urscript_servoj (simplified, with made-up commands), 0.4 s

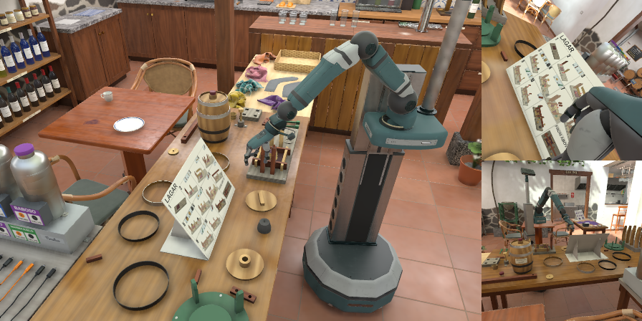R joints 71 38 98 5 0, 277 -597 237, 1 -4 -100, 32 -95 4, 42, tips 15 8 124, 15 86 125, 6 44 74. Torso joints 758. Base. Camera 1432 -605 1049, -82 -4 -57, -5 100 0
servoj([1.2478, 0.6594, 1.7048, 0.0902, 0.0023])
rq_move(143)
set_thumb([0.015, 0.008, 0.124])
set_index([0.015, 0.086, 0.125])
set_middle([0.006, 0.044, 0.074])
set_torso([0.758])
set_base([0.000, 0.000, 0.0000])

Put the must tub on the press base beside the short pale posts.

servoj([1.2467, 0.6598, 1.7045, 0.0901, 0.0031])
set_thumb([0.014, 0.008, 0.124])
set_middle([0.006, 0.043, 0.074])
set_base([-0.116, 0.000, -0.0020])
